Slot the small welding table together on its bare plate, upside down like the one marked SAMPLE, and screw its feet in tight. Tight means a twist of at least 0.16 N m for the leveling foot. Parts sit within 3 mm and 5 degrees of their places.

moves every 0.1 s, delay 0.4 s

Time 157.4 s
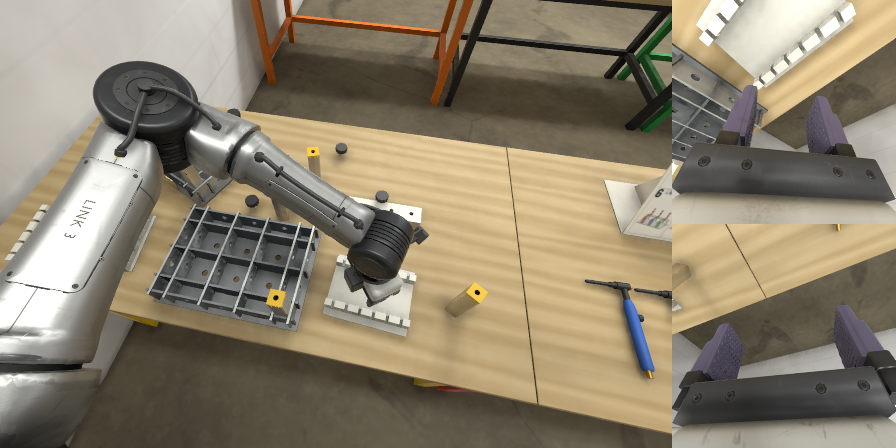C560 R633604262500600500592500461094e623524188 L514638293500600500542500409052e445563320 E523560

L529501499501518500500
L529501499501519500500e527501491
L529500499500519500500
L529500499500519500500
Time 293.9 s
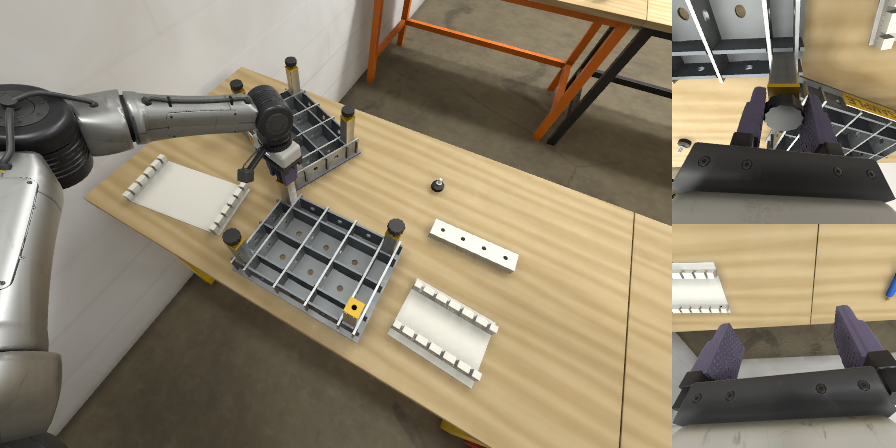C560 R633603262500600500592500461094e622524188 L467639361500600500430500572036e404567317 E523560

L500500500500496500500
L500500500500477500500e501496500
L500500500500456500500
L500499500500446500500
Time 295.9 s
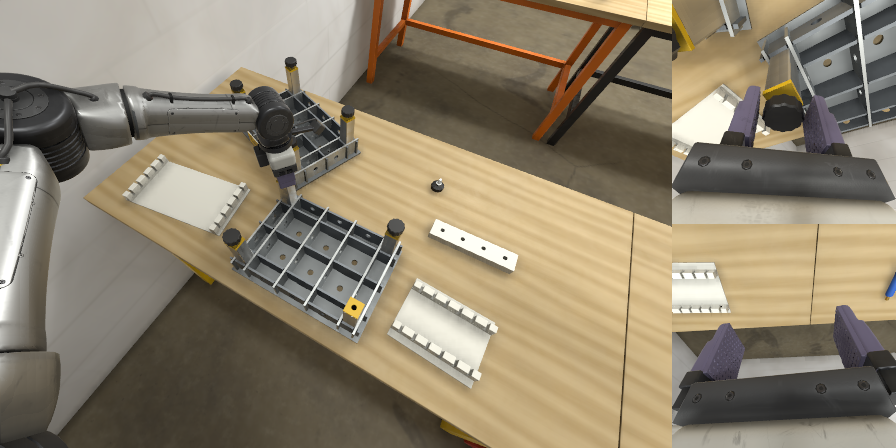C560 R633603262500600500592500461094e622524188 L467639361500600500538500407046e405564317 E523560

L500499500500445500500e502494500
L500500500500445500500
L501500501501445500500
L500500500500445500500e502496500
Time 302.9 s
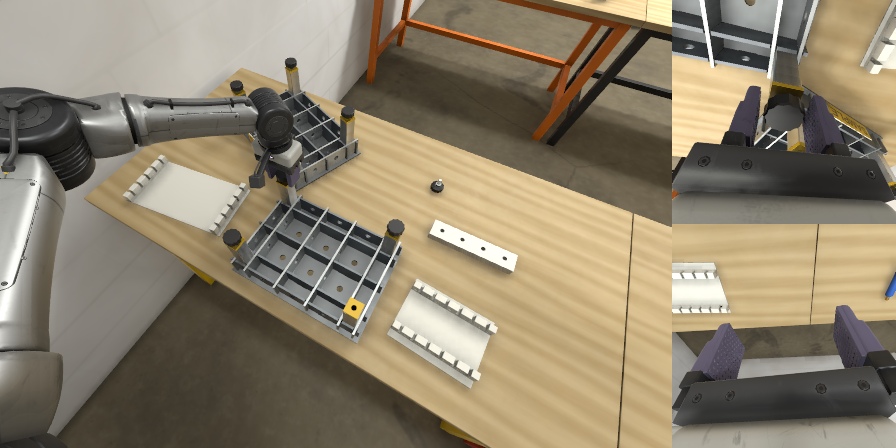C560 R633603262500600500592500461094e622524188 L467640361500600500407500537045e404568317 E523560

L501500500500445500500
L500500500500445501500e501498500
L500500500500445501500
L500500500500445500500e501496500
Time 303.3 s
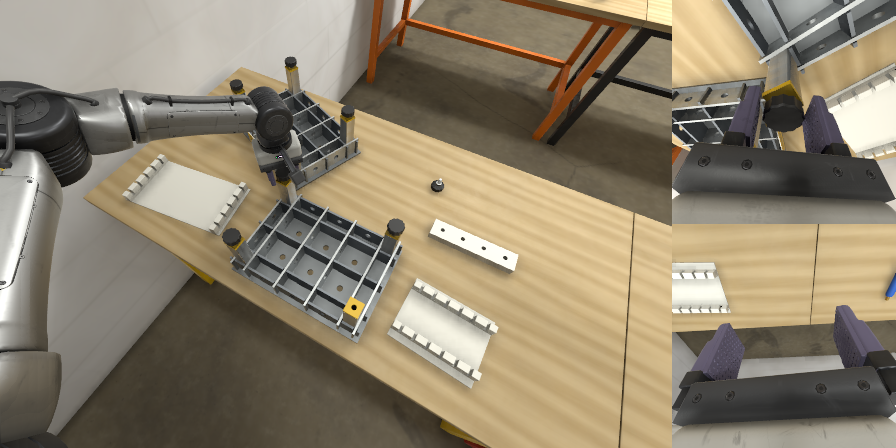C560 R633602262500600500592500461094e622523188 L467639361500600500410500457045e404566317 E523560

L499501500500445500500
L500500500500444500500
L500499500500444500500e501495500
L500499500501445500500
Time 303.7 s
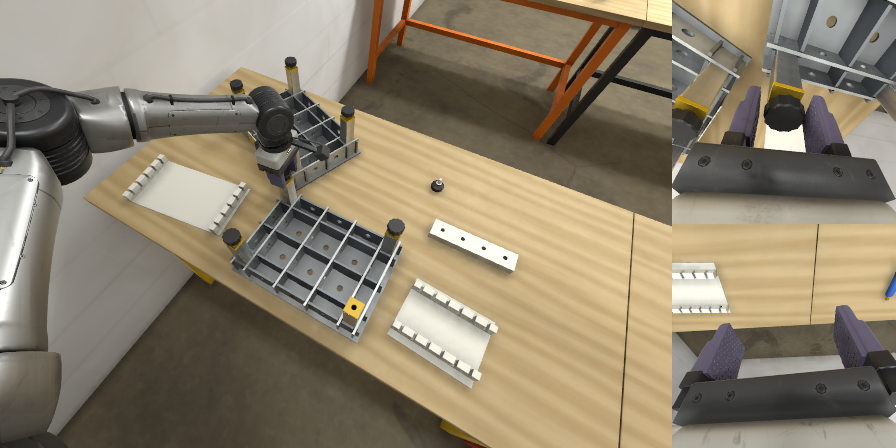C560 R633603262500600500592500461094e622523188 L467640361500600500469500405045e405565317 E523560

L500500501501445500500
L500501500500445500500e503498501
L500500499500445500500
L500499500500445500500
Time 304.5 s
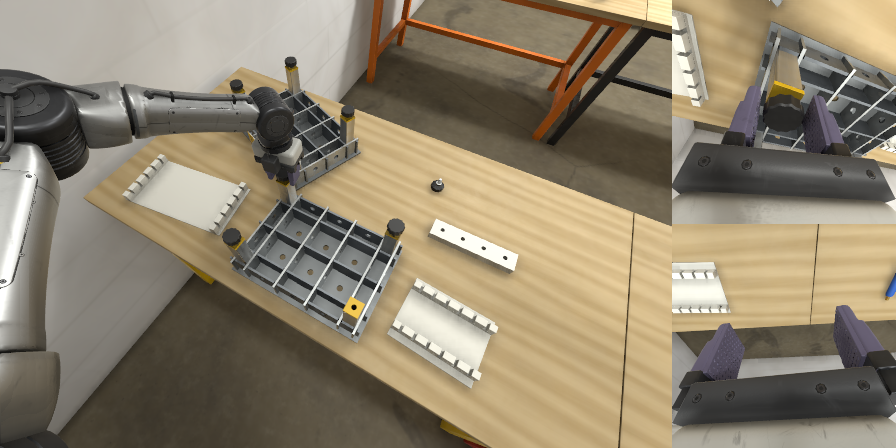C560 R633603262500600500592500461094e622524188 L467640361499600500597501477045e406563317 E523560

L500501500501445500500
L500500500501445500500
L500500500500445500500e502496500
L500499500500445500500
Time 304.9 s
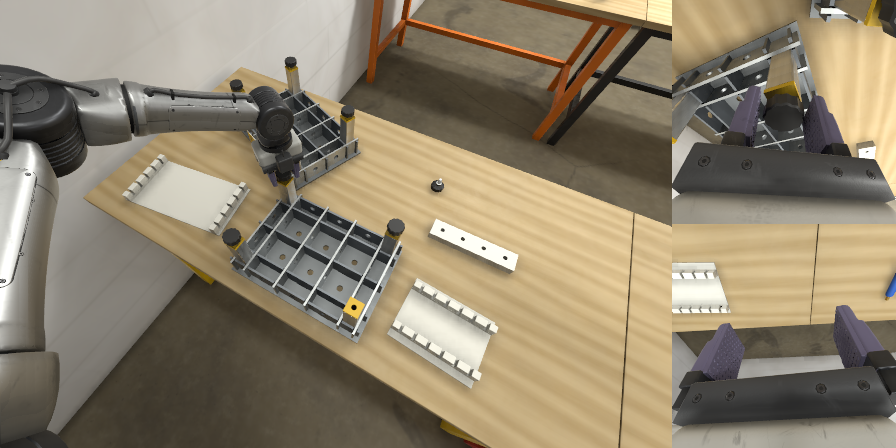C560 R633603262500600500592500461094e622524188 L467640361499600500588501547045e406561317 E523560

L500499500500449500500
L500500500500468500500e502496500
L500501500500488500500
hold
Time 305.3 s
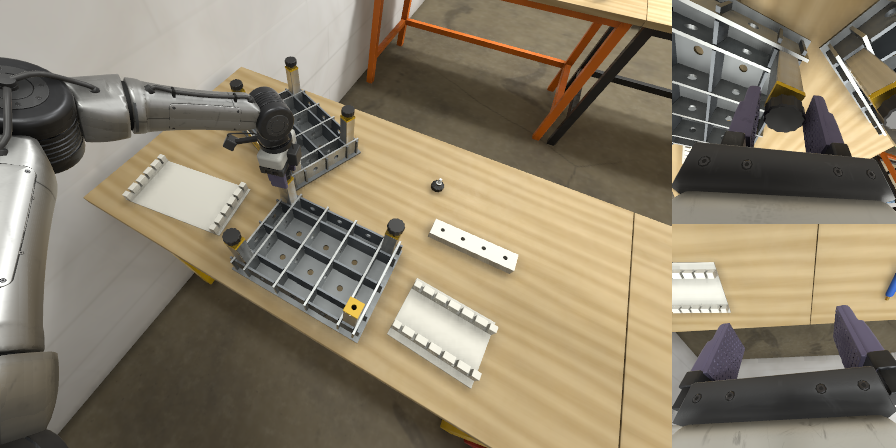C560 R633603262500600500592500461094e622523188 L467640361499600500516500599045e407559317 E523560

L500500500500500500460
L500500500500500500460
L500500500500500500460
hold
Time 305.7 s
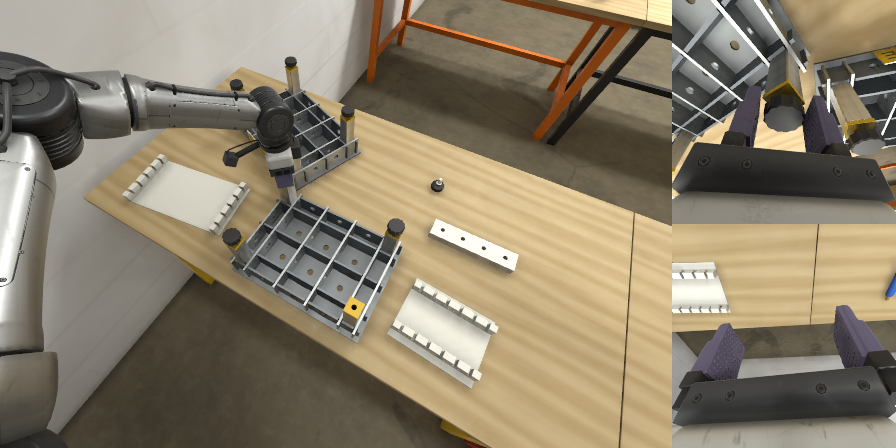C560 R633603262500600500592500461094e622524188 L467640361500600500477500597045e408558317 E523560

L500500500500500500460
L500500500500500500490
L500500500500500500490
L500500500500500500490
hold
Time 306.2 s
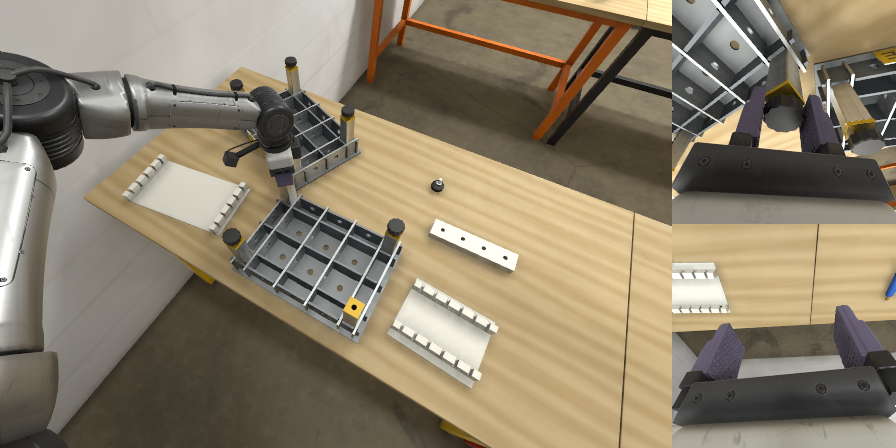C560 R633603262500600500592500461094e622523188 L467640361500600500476500597037e408558317 E523560

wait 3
L500500500500523500500
L500500500500546500500
L500500500500555500500e498504500
L500500500500555500500
L500500500500555500500e498504500
L500500500500555499500
L500500500499555500500e499503500
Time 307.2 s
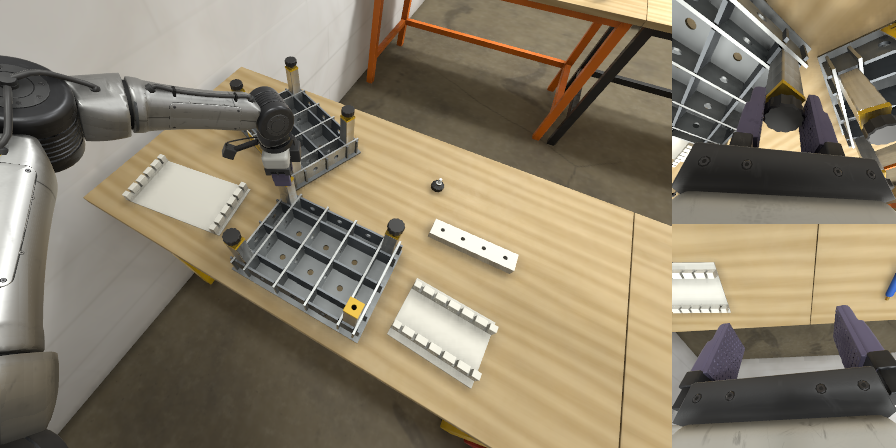C560 R633603262500600500592500461094e622523188 L467640361499600500510500600037e407559317 E523560

L500500500499555500500
L500500500500555500500e499502500
L500500500500555500500
L500500500500556500500
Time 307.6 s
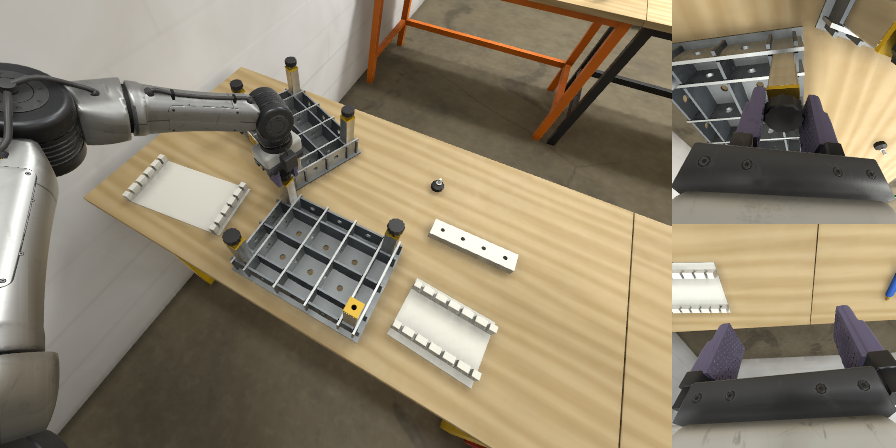C560 R633603262500600500592500461094e622524188 L467640361500600500579500561037e406561317 E523560

L500500500499555500500e500501500
L500500500499555500500
L500500500500555500500
L500500500500555500500
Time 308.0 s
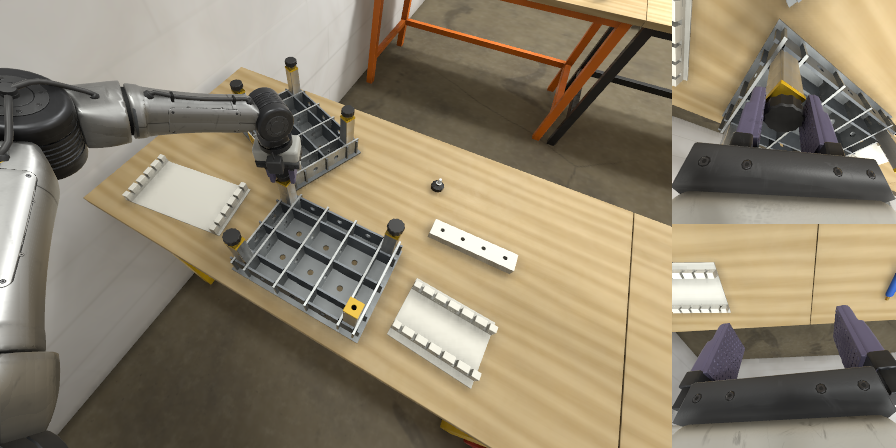C560 R633603262500600500592500461094e622524188 L467640361500600500599500484037e406563317 E523560

L500500500500555500500e500500500
L500500500500556500500
L500500500500556500500
L500500500500555500500
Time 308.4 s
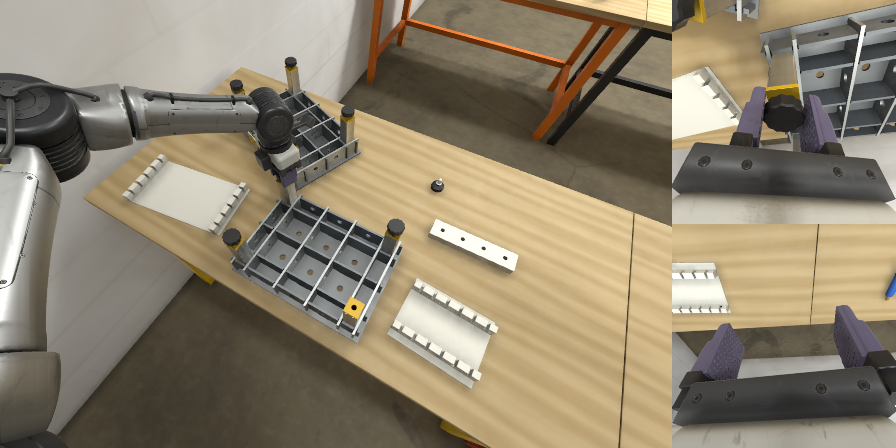C560 R633603262500600500592500461094e622524188 L467640361500600500555500416037e405564317 E523560

L500500500500555501500e500502500
L500500500500555501500
L500500500500555500500e502500501
L500500500500555500500
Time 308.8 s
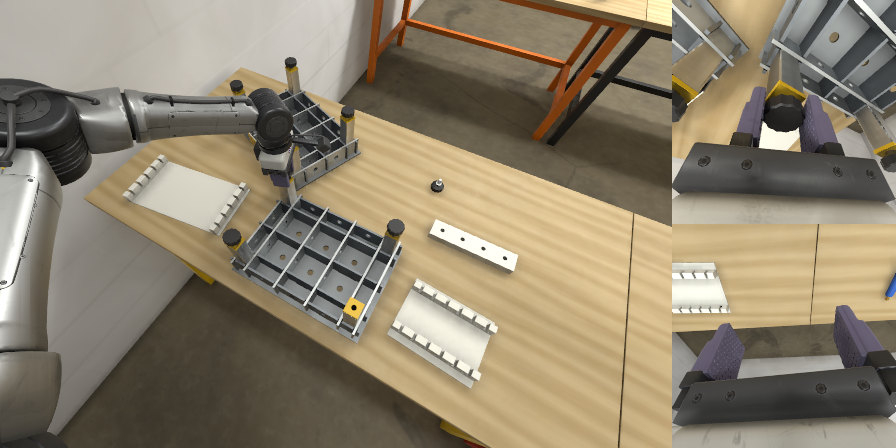C560 R633603262500600500592500461094e622524188 L467640361500600500476500403037e404566317 E523560

L500500500500555500500
L500500500500555500500e500500500
L500500500500555500500
L500500500500555500500
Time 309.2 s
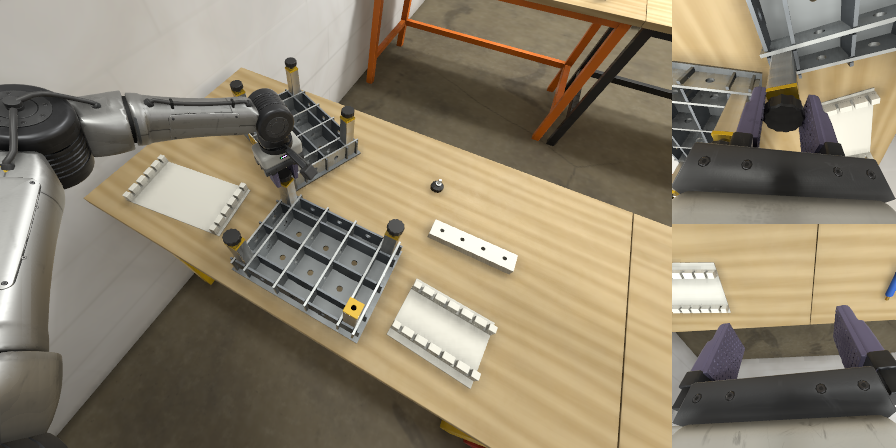C560 R633603262500600500592500461094e622524188 L467641361500600500418500443037e404567317 E523560

L500500500500552500514e500501500
L500500500500533501509
hold
hold
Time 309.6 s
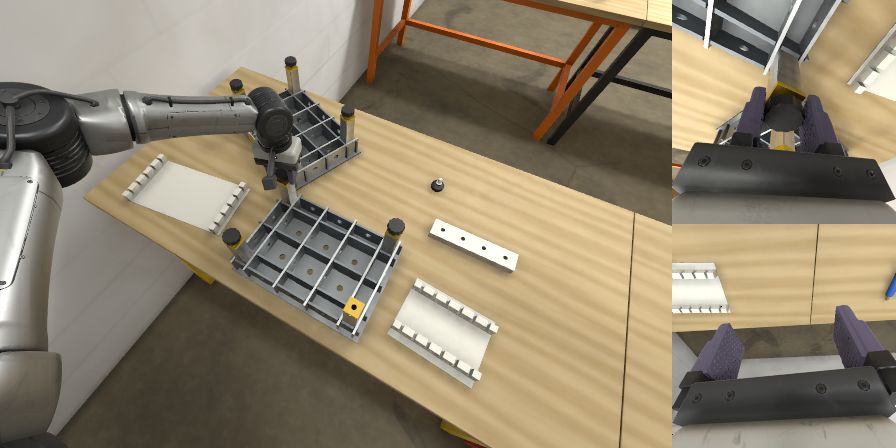C560 R633602262500600500592500461094e622523188 L467640361500600500405500531037e404566317 E523560

L500500500500496500500
L500500500500477500500
L500500500500457500500
L500500500500447500500e500499500
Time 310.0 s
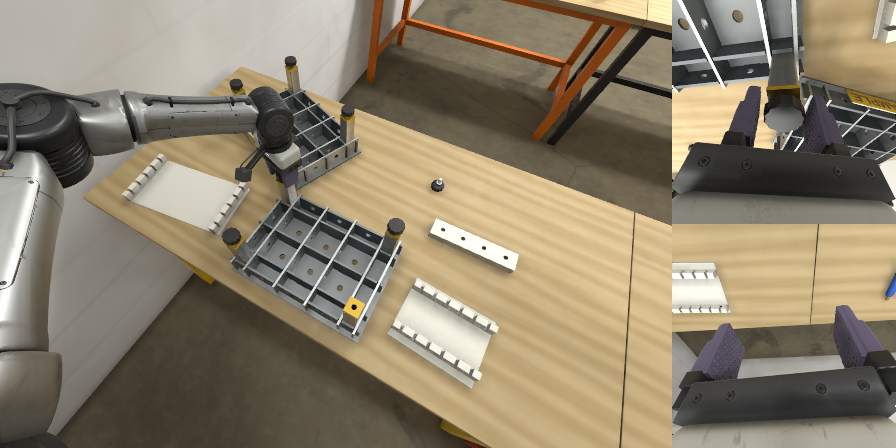C560 R633602262500600500592500461094e622523188 L467640361499600500431500573050e404567317 E523560

L500500500500445500500
L500500501501445500500e501496500
L500501500501444500500
L500499500500444500500e501496500
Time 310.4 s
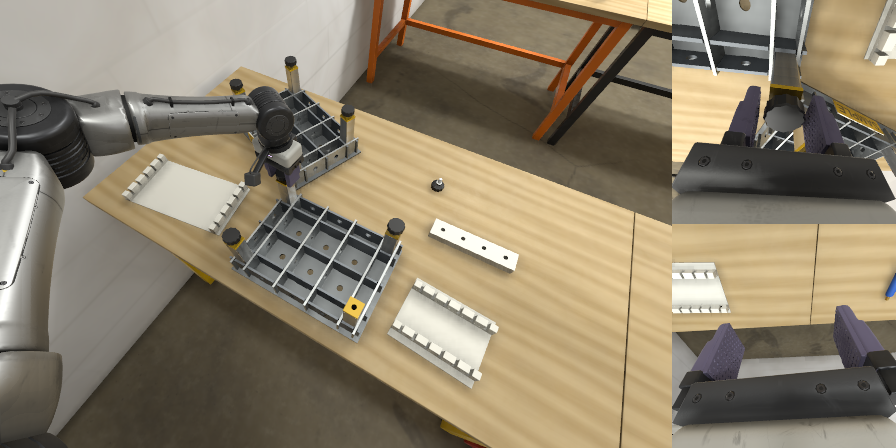C560 R633602262500600500592500461094e622523188 L467640361499600500412500547046e404567317 E523560

L500499500500445500500
L500499500500445500500
L500501499500445500500e501497500
L500500500500445500500
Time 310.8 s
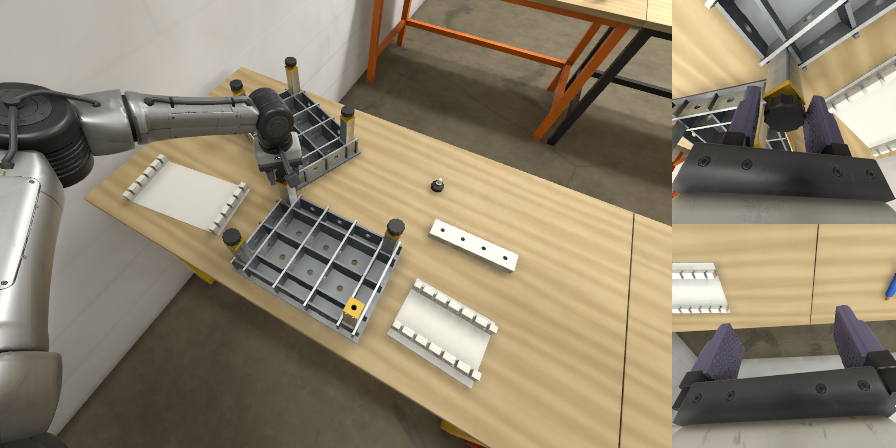C560 R633603262500600500592500461094e622524188 L467640361500600500406500467046e404566317 E523560

L500499501500445500500
L500500500500445500500e501496500
L500501500500445500500
L500500500500445500500
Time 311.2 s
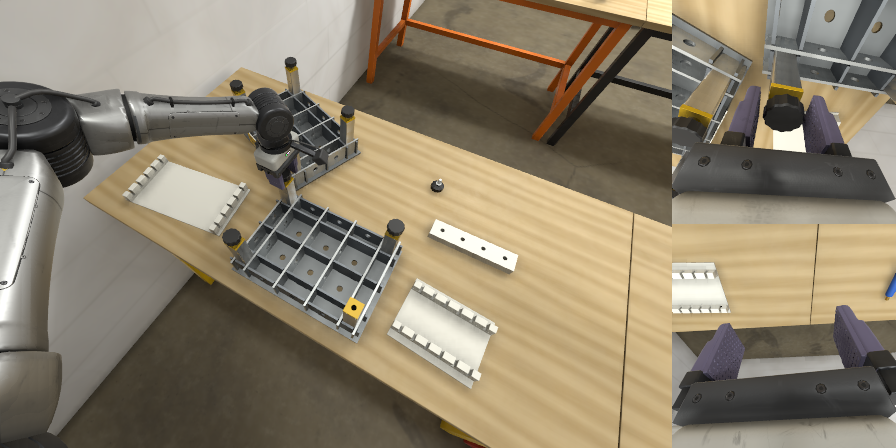C560 R633603262500600500592500461094e622524188 L467640361500600500460500408046e404565317 E523560

L500500500500445500500e501496500
L500500500500445500500
L500499500501445500500
L499500500500445500500e501496500
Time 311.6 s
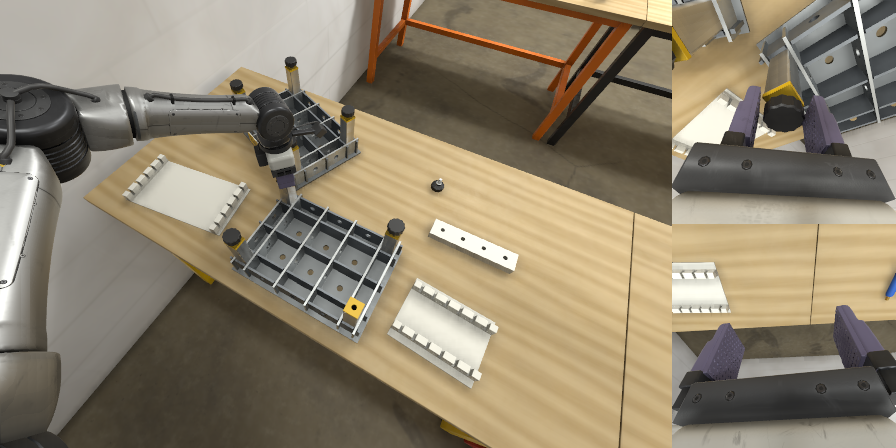C560 R633603262500600500592500461094e622524188 L467640361500600500540500408046e405564317 E523560

L499500500500445500500
L500500500500444500500
L501500500500445500500e502496500
L500500500500445500500
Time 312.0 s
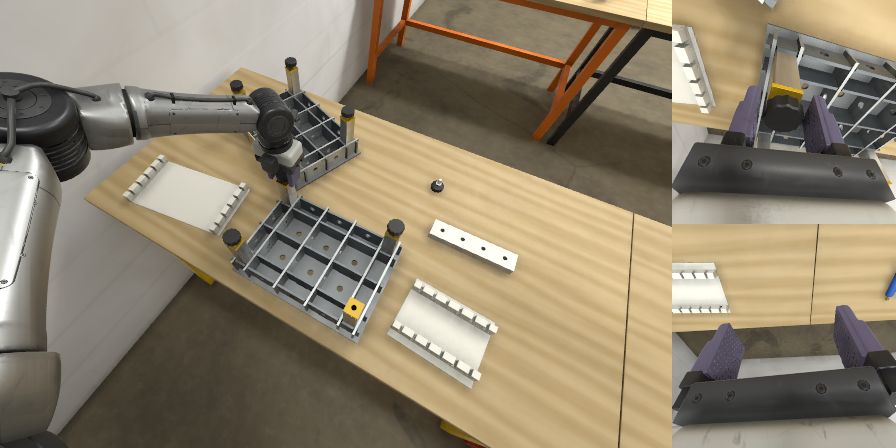C560 R633603262500600500592500461094e622524188 L467640361500600500594500467046e405564317 E523560

L500500500500445500500
L500500500500445500500e502495500
L500500500500445500500
L501499500500445500500
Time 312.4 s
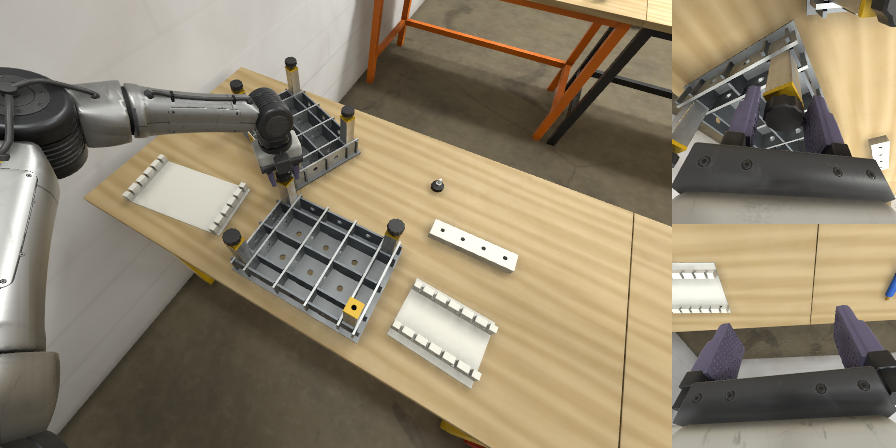C560 R633603262500600500592500461094e622524188 L467640361500600500588500547046e406562317 E523560

L500500500500449500500e503494500
L500500500500468500500
L500500500500488500500
hold
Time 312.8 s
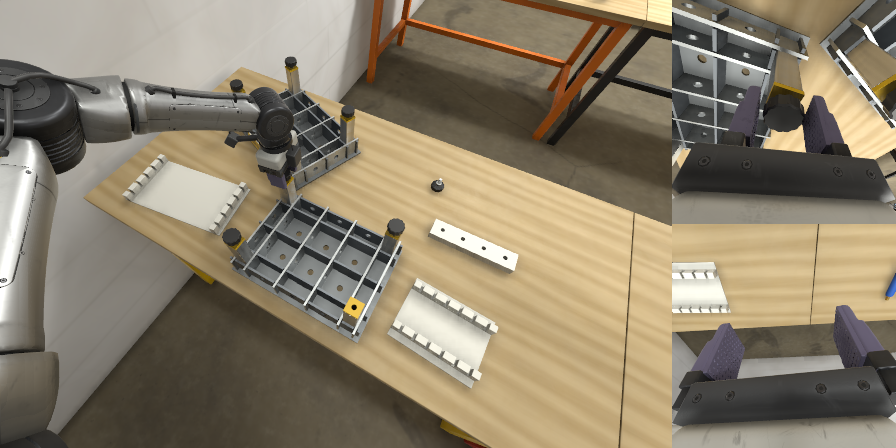C560 R633603262500600500592500461094e622524188 L467640361500600500526500597046e407560317 E523560

L500500500500500500460
L500500500500500500460
L500500500500500500460
hold
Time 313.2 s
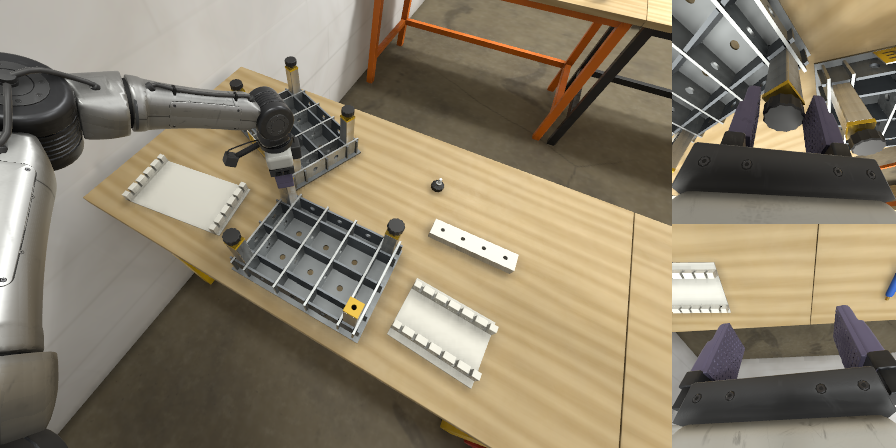C560 R633602262500600500592500461094e622523188 L467640361500600500476500597046e408558317 E523560

L500500500500501500460
hold
hold
hold
hold
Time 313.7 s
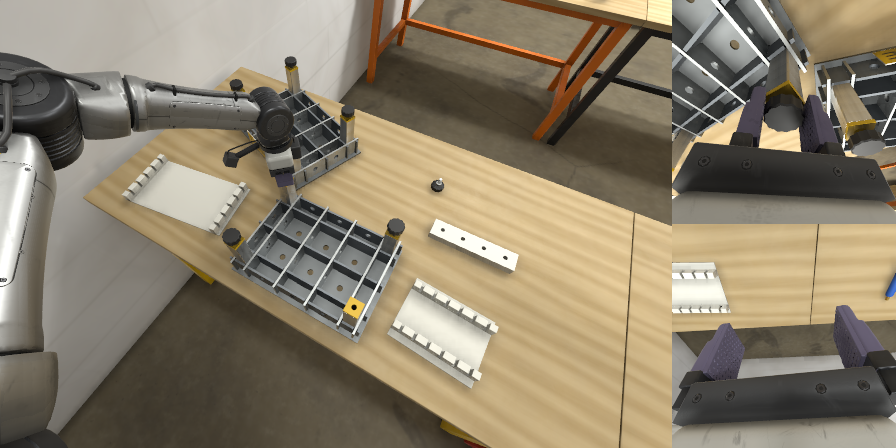C560 R633602262500600500592500461094e622523188 L467640361500600500476500597037e408558317 E523560

hold
L500500500500522500500
L500500500500545500500
L500500500500553500500e498504500
L500500500500554500500
L500500500500554500500
L500500500500554500500e497503499
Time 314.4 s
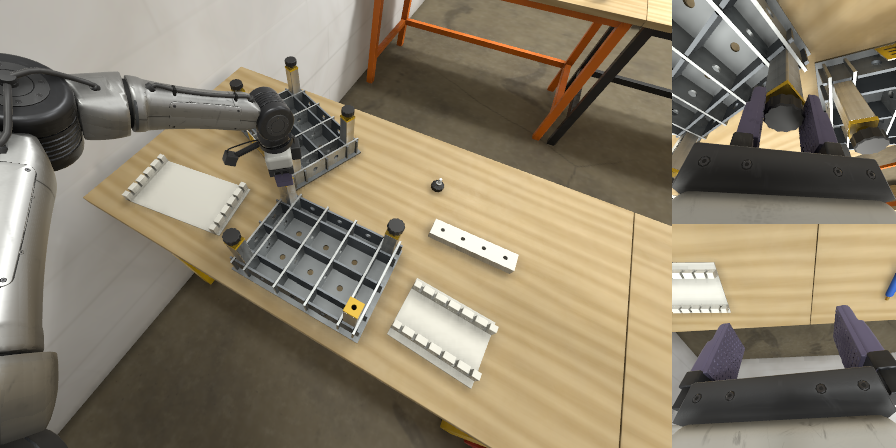C560 R633603262500600500592500461094e622523188 L467640361500600500480500598036e408559317 E523560

L500500500500555500500
L500500501500555500500e499503500
L500500501500554500500
L500500500500554500500e501502501
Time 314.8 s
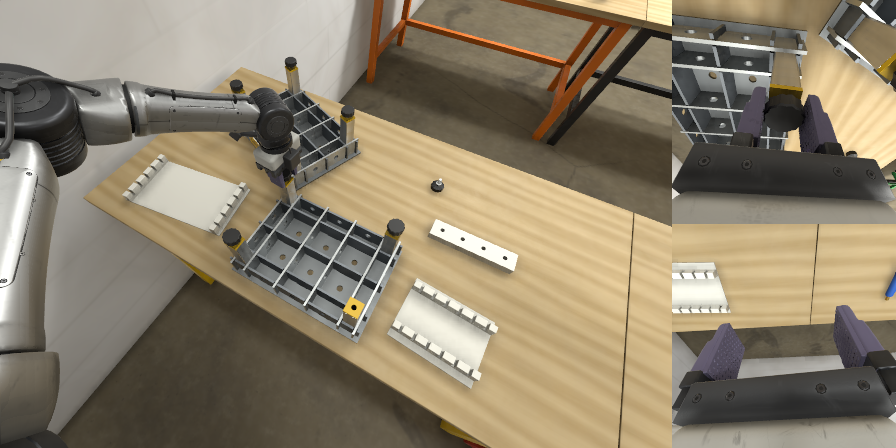C560 R633603262500600500592500461094e622524188 L467640361500600500564500577036e406561317 E523560

L500500500500554500500
L500500500500554500500
L500500500500554500500e499503500
L500500500500555500500
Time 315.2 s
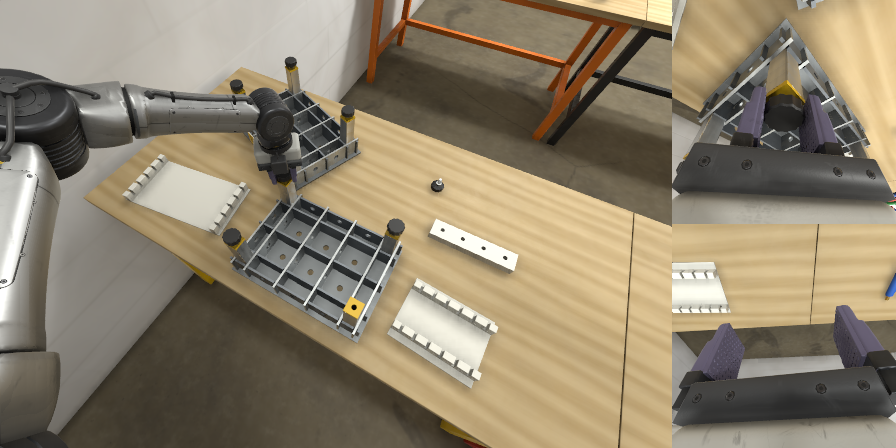C560 R633603262500600500592500461094e622524188 L467640361500600500600500506036e406563317 E523560

L500500500500555500500e500500500
L500500500500554500500
L500500500500554500500
L500500500500555500500e499503500
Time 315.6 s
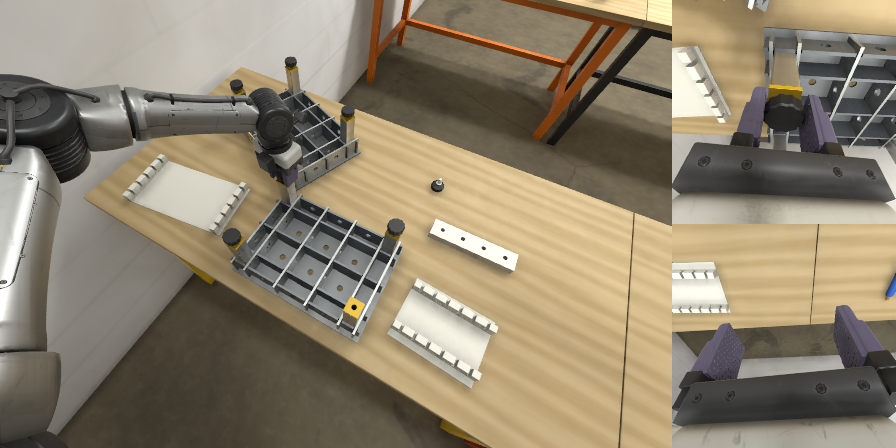C560 R633603262500600500592500461094e622524188 L467640361500600500574500433036e405564317 E523560

L500500500500554500500
L500500500500554501500
L500500500500555501500e502501501
L500500500500554500500
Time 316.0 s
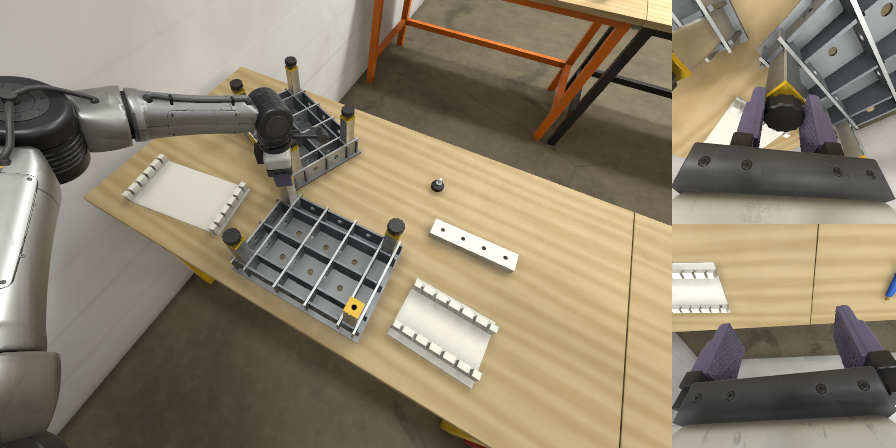C560 R633602262500600500592500461094e622523188 L467640361500600500502500400036e404565317 E523560

L500500500500554500500
L500500500500554500500e500501500
L500500500500555500500
L500500500500551500500
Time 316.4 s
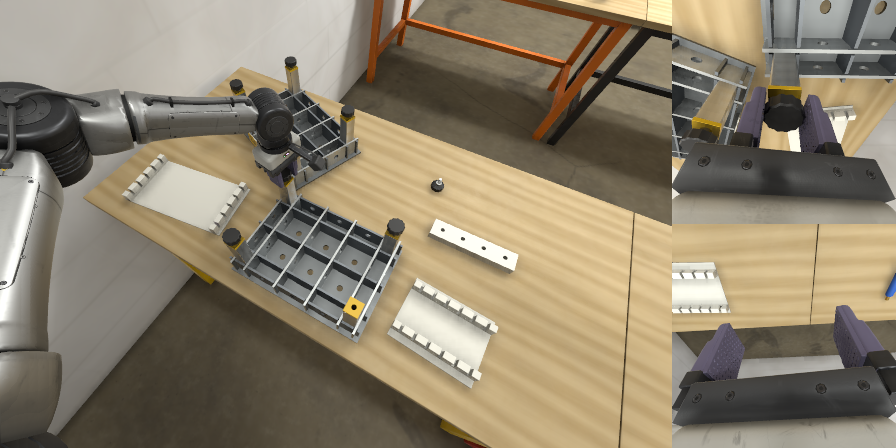C560 R633603262500600500592500461094e622523188 L467640361500600500429500430036e404566317 E523560

L500500500500533500500
hold
hold
hold
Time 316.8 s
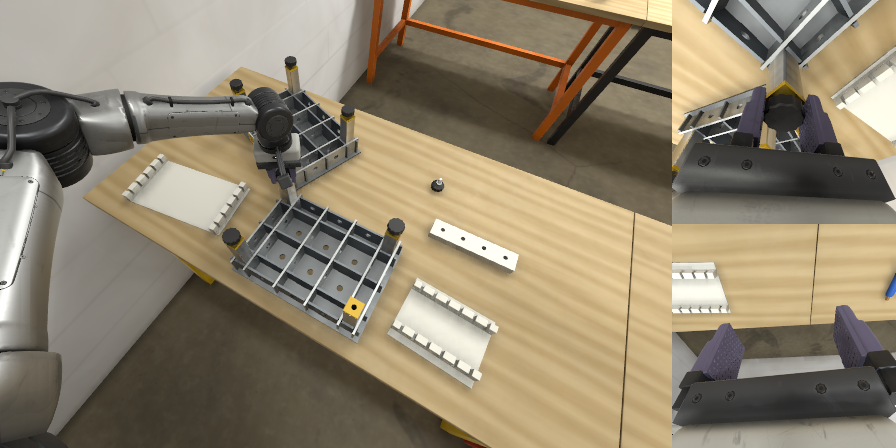C560 R633602262500600500592500461094e622523188 L467640361500600500400500502036e404566317 E523560

L500500500500498500500
L500500500500495500519
hold
hold
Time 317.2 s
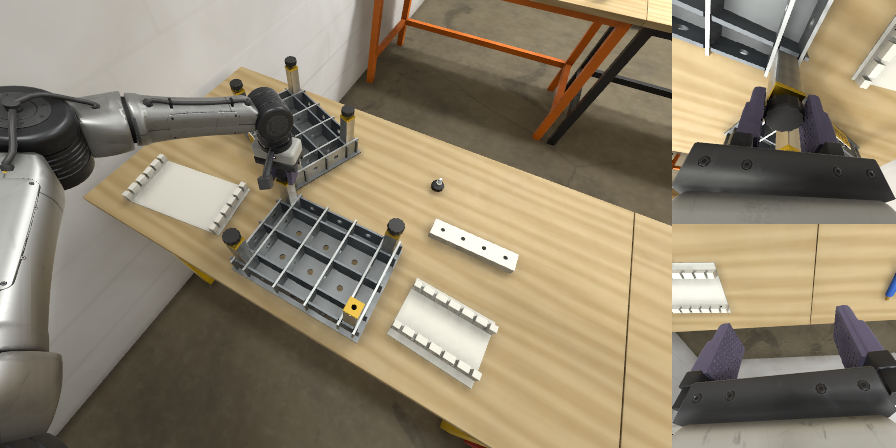C560 R633602262500600500592500461094e622523188 L467640361500600500404500530037e404567317 E523560

hold
hold
hold
hold
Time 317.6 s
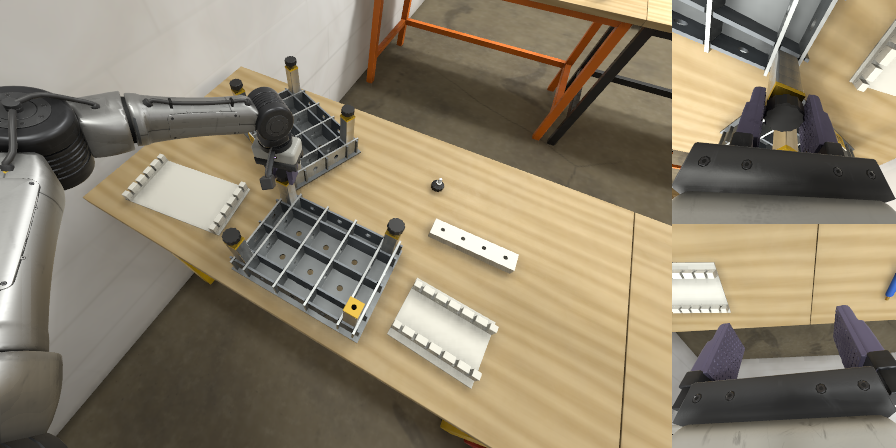C560 R633602262500600500592500461094e622523188 L467640361500600500403500525037e404567317 E523560

hold
L500487500e500491500
L500475500e498485499
L500472501
L500479500
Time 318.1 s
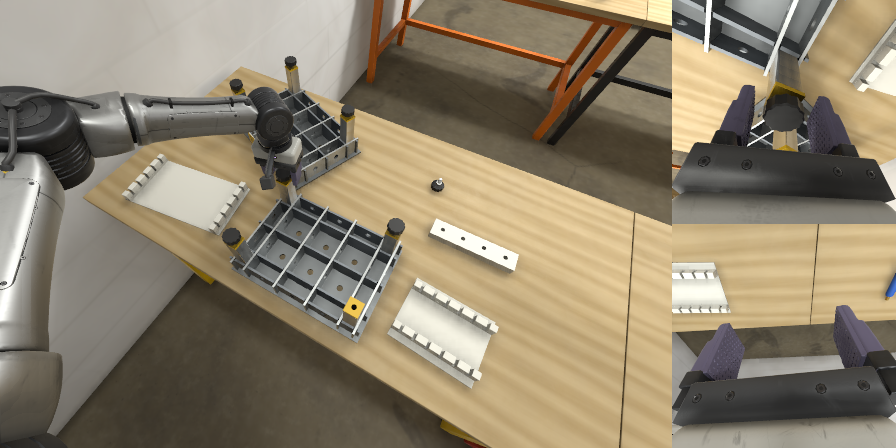C560 R633602262500600500592500461094e622523188 L467640361500600500403500525056e404567317 E523560

L500488499
L500496500
hold
hold
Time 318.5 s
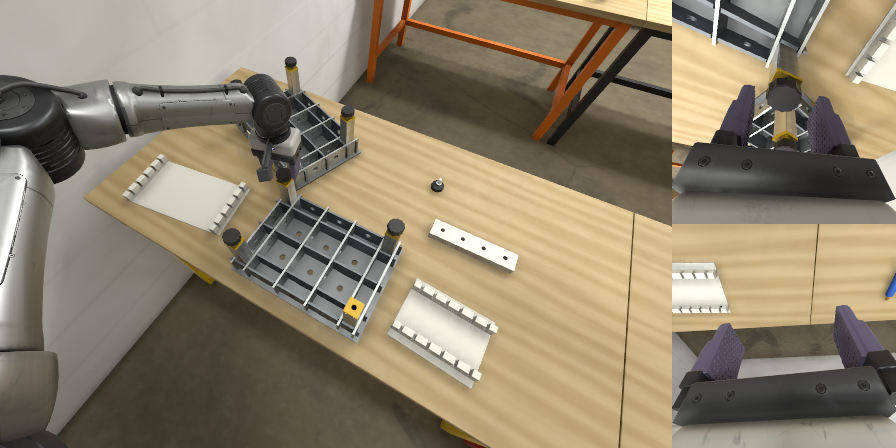C560 R633603262500600500592500461094e622524188 L467634361500600500403500525056e403563316 E523560

hold
B500500495
B500500487
B500500478
B500500469
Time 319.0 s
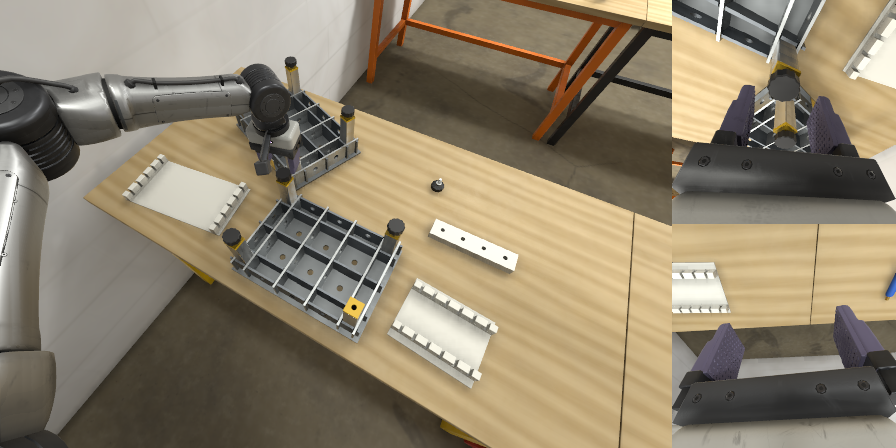C560 R633603262500600500592500461094e622524188 L467629361500600500403500525056e402562316 E523560

B500500461
B500500453
B500500446
B500500439
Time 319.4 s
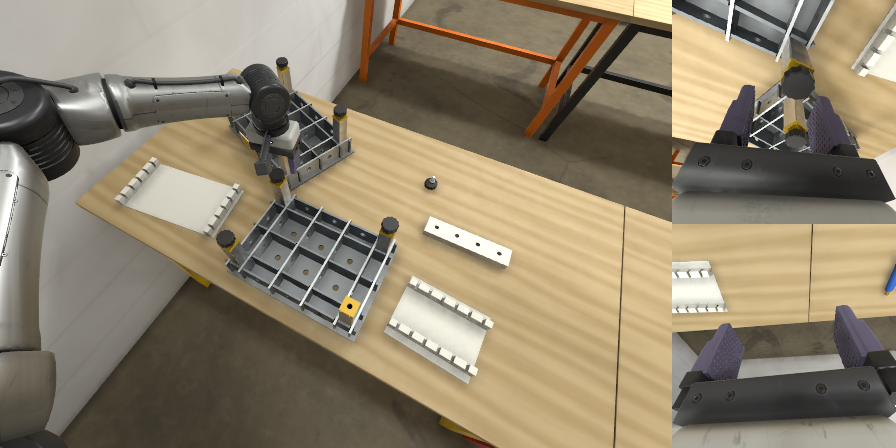C560 R633603262500600500592500461094e622524188 L467629361500600500403500525056e402562316 E523560

B500500433
B500500428
B500500424
B500500421
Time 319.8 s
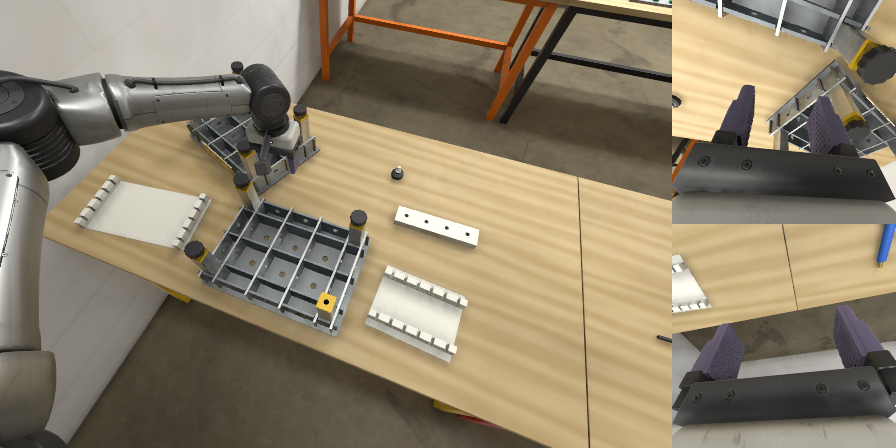C560 R633603262500600500592500461094e622524188 L467629361500600500403500525056e402562316 E523560

B500500419
B500500417
B500500417
B500500418
